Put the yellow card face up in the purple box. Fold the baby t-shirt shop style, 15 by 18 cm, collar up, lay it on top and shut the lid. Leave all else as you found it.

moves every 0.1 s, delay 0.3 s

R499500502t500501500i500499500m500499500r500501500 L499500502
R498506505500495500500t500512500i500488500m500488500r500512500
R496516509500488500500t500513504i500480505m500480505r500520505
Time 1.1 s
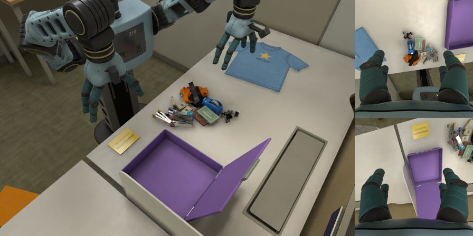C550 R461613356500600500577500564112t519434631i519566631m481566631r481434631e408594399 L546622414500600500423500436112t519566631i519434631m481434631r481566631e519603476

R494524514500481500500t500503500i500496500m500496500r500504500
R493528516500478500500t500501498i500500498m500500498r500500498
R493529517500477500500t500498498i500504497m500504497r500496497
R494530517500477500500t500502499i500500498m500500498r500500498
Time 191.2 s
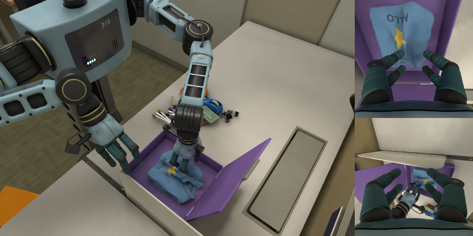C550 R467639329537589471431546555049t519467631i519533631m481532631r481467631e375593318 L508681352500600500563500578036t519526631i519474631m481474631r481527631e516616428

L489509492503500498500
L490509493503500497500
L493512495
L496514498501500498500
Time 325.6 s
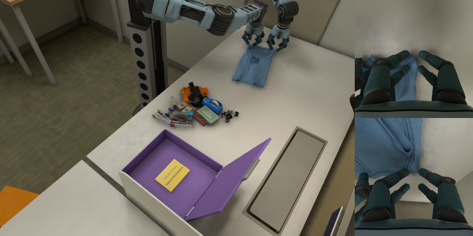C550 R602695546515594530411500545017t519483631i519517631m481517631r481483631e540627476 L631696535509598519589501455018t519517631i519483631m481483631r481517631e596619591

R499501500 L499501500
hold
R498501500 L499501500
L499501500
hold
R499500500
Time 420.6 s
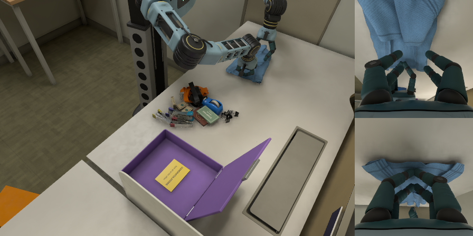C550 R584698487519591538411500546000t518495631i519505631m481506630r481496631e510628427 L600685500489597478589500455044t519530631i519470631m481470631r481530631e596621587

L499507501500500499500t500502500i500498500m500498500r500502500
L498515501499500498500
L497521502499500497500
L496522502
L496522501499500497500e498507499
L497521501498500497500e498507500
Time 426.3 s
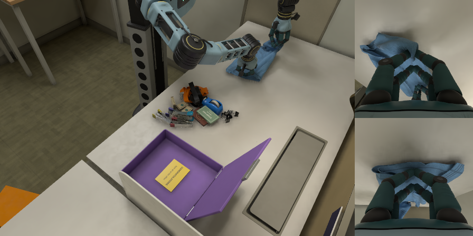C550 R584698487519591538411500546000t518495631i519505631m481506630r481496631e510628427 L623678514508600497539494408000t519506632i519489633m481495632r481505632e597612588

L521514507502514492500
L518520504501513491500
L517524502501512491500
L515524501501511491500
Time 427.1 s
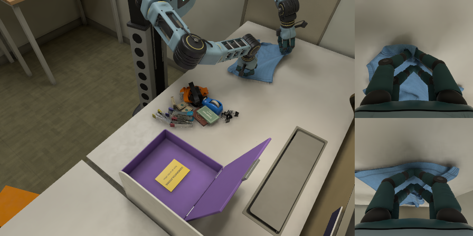C550 R584698487519591538411500545000t518495631i519505631m481506630r481496631e510628427 L638690518526597497507495400000t519506632i519489633m481495632r481505632e597616588

hold
R499486501
R500473504m500477486r500523486
R504471513499499500500t500507495i500486491m500487492r500513492
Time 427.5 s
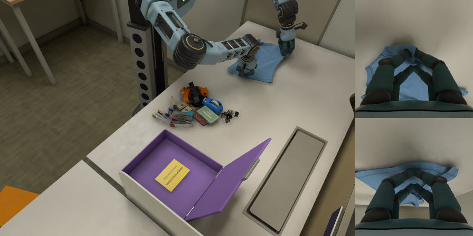C550 R584698487519591538411500545000t518495631i519505631m481506630r481496631e510628427 L638691518527596497506495400000t519506632i519489633m481495632r481505632e597617588

R507480522499499501500t500489500i500508499m500508499r500491499
R510487528t500476501i500524500m500523501r500475501
R512490530499500501500t500476501i500526501m500524501r500475501
R512491530t500484500
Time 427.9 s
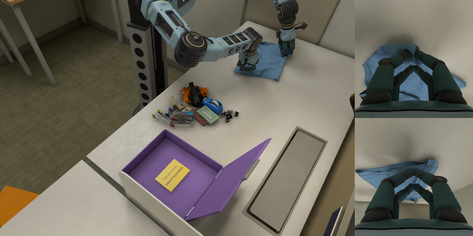C550 R584691489519591537411500545000t518494630i519505631m481506630r481495630e511625426 L639691518527596497506495400000t519506632i519489633m481495632r481505632e597617588

R511491531499500500500
R511491530499500500500
R511491530498500500500
R511491530
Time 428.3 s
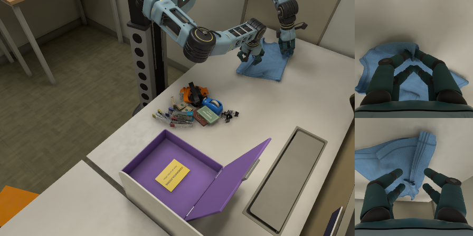C550 R589688499518591536411500545043t518470631i519529631m481529631r481471631e518624432 L639691518527596497506495400000t519506632i519489633m481495632r481505632e597617588

R511491530499500501500
R511491531499500501500
R510491529
R506494520
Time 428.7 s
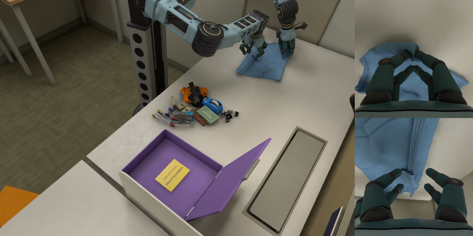C550 R593685509517592534411500545046t518469631i519531631m481531631r481469631e526624439 L639691518527596497506495400000t519506632i519489633m481495632r481505632e597617588

R503496510
hold
hold
hold
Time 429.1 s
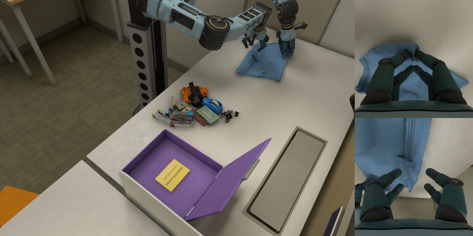C550 R596682518516593534411499545046t518469631i519531631m481531631r481469631e532623447 L639691518527596497506495400000t519506632i519489633m481495632r481505632e597617588

hold
R506506502501500500500t500498500i500502500m500502500r500498500
R514512503503500501500
R519516504504500502500r500498500
R520517505504501502500
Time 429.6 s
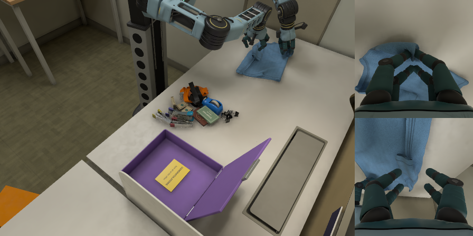C550 R596682518516593534411500545046t518469631i519531631m481531631r481469631e532623447 L639691518527596497506495400000t519506632i519489633m481495632r481505632e597617588

R514519504503501502500
R506521502
R501522500
R499521499500500499500
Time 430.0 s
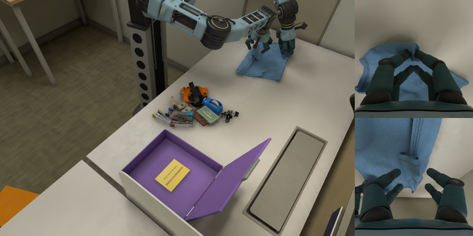C550 R602687520514592537411496545050t518467631i519533631m481532631r481468631e534626453 L639691518527596497506495400000t519506632i519489633m481495632r481505632e597617588

R499514499
hold
R498502500
Rt500505500i500495500m500495500r500505500
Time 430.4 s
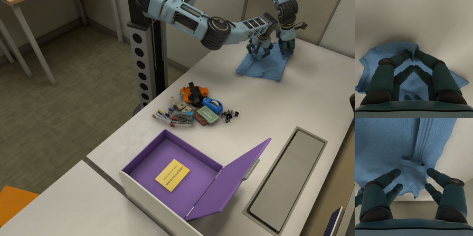C550 R604694520513591539411494545050t518467631i519533631m481532631r481467631e534629457 L639691518527596497506495400000t519506632i519489633m481495632r481505632e597617588

hold
Rt500505500i500495500r500505500
R499499500t500505500i500495500m500495500r500505500
Rt500505500i500495500m500495500r500505500
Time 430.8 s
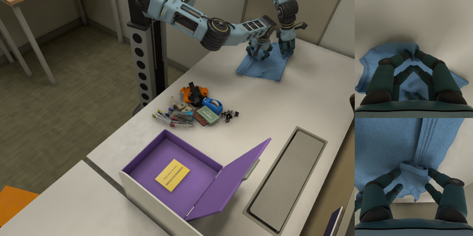C550 R604697520514591538411495545048t518468631i519532631m481532631r481468631e534630457 L639691518527596497506495400000t519506632i519489633m481495632r481505632e597617588

Rt500505500i500495500m500495500r500505500
Rt500505500i500495500m500495500r500505500
Rt500505500i500495500m500495500r500505500
Rt500505500i500495500m500495500r500505500
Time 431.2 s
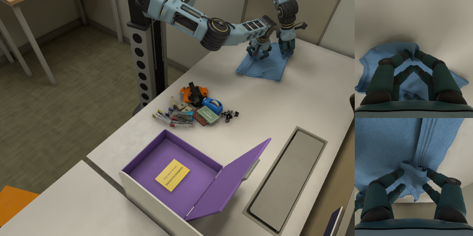C550 R604697520514591538411495545035t518475631i519526631m481526631r481474631e534630457 L639691518527596497506495400000t519506632i519489633m481495632r481505632e597617588

Rt500505500i500495500m500495500r500505500
Rt500505500i500495500m500495500r500505500
Rt500505500i500495500m500495500r500505500
Rt500505500i500495500m500495500r500505500
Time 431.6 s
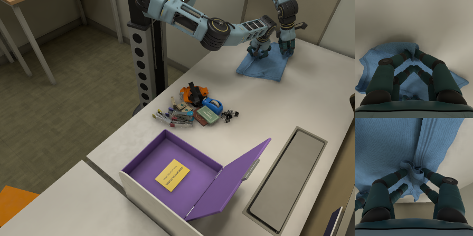C550 R604696520514591538411495545023t518481631i519520631m481520631r481480631e534630457 L639691518527596497506495400000t519506632i519489633m481495632r481505632e597617588

Rt500505500i500495500m500495500r500505500
Rt500505500i500495500m500495500r500505500
Rt500505500i500495500m500495500r500505500
Rt500505500i500495500m500495500r500505500
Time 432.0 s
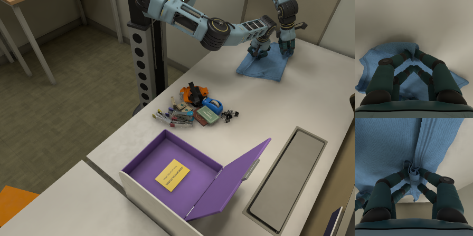C550 R604696520514591538411495545012t518487631i519515631m481515631r481486631e534630457 L639691518527596497506495400000t519506632i519489633m481495632r481505632e597617588

Rt500505500i500494500m500495500r500505500
Rt500506500i500493500m500495500r500506500
Rt500507499i500492499m500494500r500506500
Rt500502498i500496498m500493499r500507499
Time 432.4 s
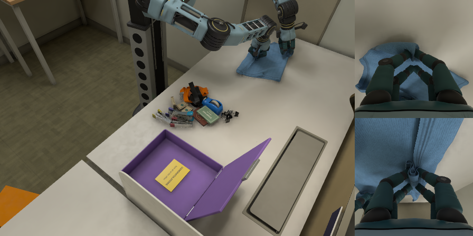C550 R604696520514591538411495545003t518492632i519511632m481510631r481490631e534630457 L639691518527596497506495400000t519506632i519489633m481495632r481505632e597617588

Rt500502498m500491498r500508498
Rt500510495i500485493m500488494r500512494
Rt500516493i500477489m500480489r500520489
Rt500520490i500471484m500473483r500527483
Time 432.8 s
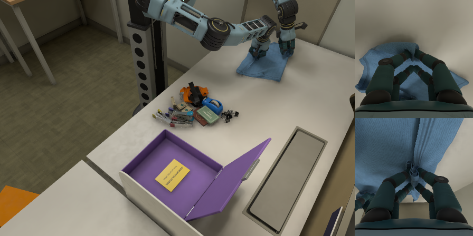C550 R604696520514591538411495545002t518493633i519511634m481509633r481492633e534630457 L639691518527596497506495400000t519506632i519489633m481495632r481505632e597617588

Rm500473484r500527484
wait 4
R498494501498498498500 L499499500496501503500
R497488503497496497500 L500498501491502506500
R497483504495495496500 L500497502488503509500
R497482505495494496500 L500497502487503510500
R496482507495493496500 L500497501487502511500
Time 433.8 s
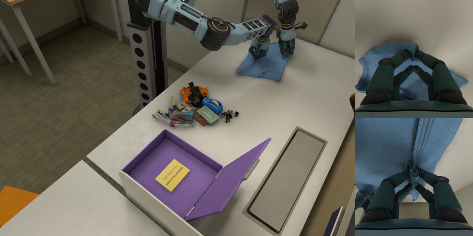C550 R604696520514592538410496544000t518493632i519510633m481508633r481493633e534630457 L639691518526596494505493400000t519506632i519489633m481495632r481505632e597617589

R495482509496492496500t500520490 L500497501487502511500
R494482510496492497500 L501497501486502510500
R494484510496492497500 L501497501487503509500
R496488507 L500498501491502506500
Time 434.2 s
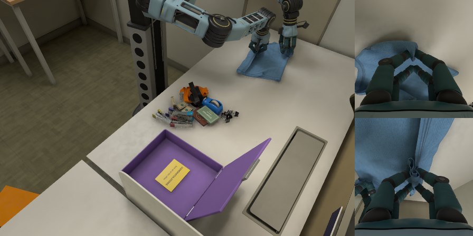C550 R603690522516593533407503537000t518493632i519510633m481508633r481493633e535626456 L639691518513597479504479402000t519506632i519489633m481495632r481505632e596618594

L499498501495501503500
hold
hold
hold
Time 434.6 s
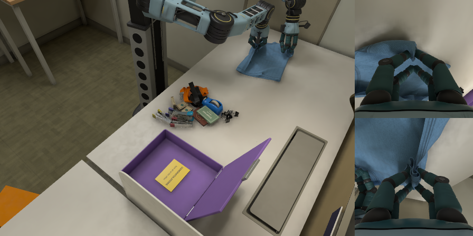C550 R602685525516594531405507530000t519493632i519510633m481508633r481493633e537623457 L639690518503594466504466406000t519506632i519490633m481495632r481505632e595620598

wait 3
L498499499
R498499500
hold
hold
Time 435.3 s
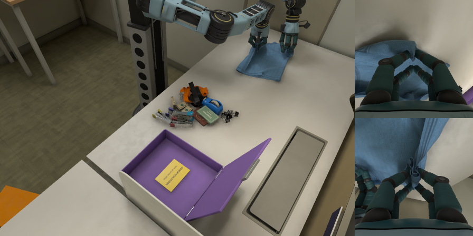C550 R602685525516594531405507529000t519493632i519510633m481508633r481493633e537623457 L639690518503594465504465406000t519506632i519490633m481495632r481505632e595621599

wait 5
R501505496502503501500
R502511492504506503500
R504516489506508504500
R504517488506509505500
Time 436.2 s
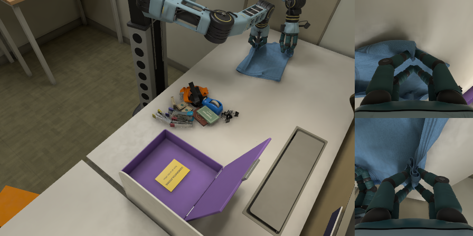C550 R602685525516594531405507529000t519493632i519510633m481508633r481493633e537623457 L639690518503594466504465406000t519506632i519490633m481495632r481505632e595621599

R504517488506510505500
R503516489506510504500t500519490i500472485m500474485r500526485
R502511492504507503500t500512494i500480490m500482490r500518490
Rt500498498i500496496m500498496r500501496
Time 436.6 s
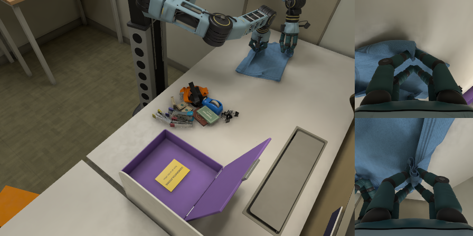C550 R604689523515593535407501537000t518493632i519510633m481508633r481493633e536626457 L639690518503594466504465406000t519506632i519490633m481495632r481505632e595621599

Rt500489499i500508498m500509498r500490498
Rt500487499i500510499m500511499r500488499
Rt500489500i500511500m500512500r500488500
Rt500496500i500505500m500506500r500494500
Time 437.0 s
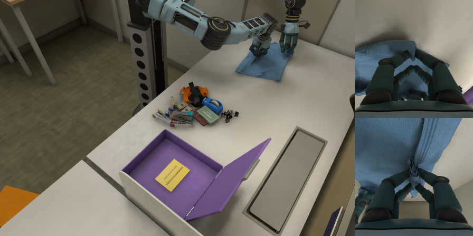C550 R605694520514591538411495545001t518493632i519510632m481509632r481492632e534629456 L639690518503594466504465406000t519506632i519490633m481495632r481505632e595621599

Rm500502500r500498500
hold
Rm500499500r500501500
hold
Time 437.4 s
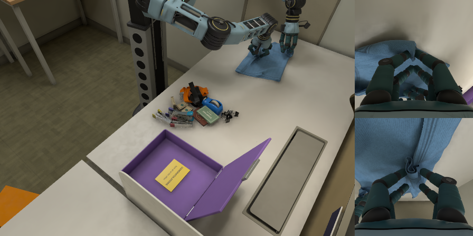C550 R605694520514591538411495545024t518480631i519520631m481520631r481480631e534629456 L639690518503594466504465406000t519506632i519490633m481495632r481505632e595621599

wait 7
R499497499
R499495499t500505500i500495500m500496500r500504500
hold
R498497500t500505500m500496500r500504500
R498498500t500505500i500495500m500496500r500504500
Rt500505500m500496500r500504500
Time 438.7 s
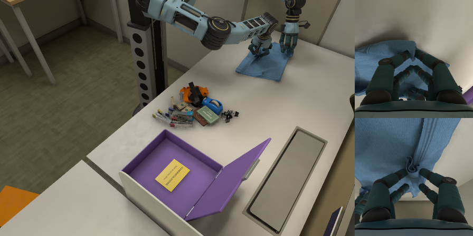C550 R605693520514591538411495545019t518483631i519518631m481517631r481483631e534629456 L639690518503594466504465406000t519506632i519490633m481495632r481505632e595621599

Rt500505500i500495500m500496500r500504500
Rt500505500i500495500m500496500r500504500
Rt500505500i500495500m500496500r500504500
Rt500505500i500495500m500496500r500504500
